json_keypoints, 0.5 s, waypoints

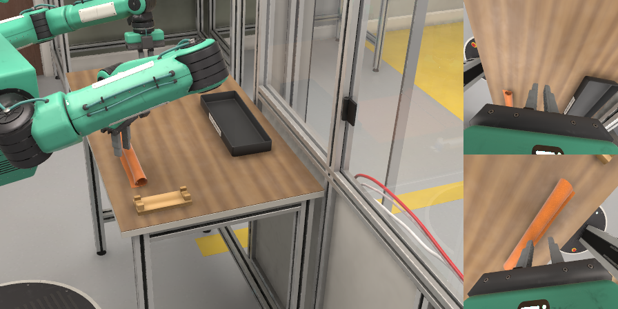R 385 -42 851, 1 -1 -100, -86 -51 -1, 31. L 592 193 934, -6 -20 -98, 97 -26 0, 13. Base. Camera -251 -1500 1826, 48 70 -53, 83 -56 2
{"right": {"points": [383.8, -41.7, 970.5, 407.0, -29.4, 850.7, 363.2, -55.4, 850.4]}, "left": {"points": [598.8, 217.7, 1051.1, 607.7, 189.2, 933.8, 576.0, 197.7, 933.9]}, "base": [0.0, 0.0, 0.000]}

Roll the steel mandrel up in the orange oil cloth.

{"right": {"points": [405.7, -47.0, 954.7, 428.6, -34.7, 834.8, 384.8, -60.7, 834.6]}, "left": {"points": [598.4, 217.6, 1051.3, 607.4, 189.3, 933.9, 575.8, 197.7, 934.0]}, "base": [-0.1, 0.0, 0.000]}
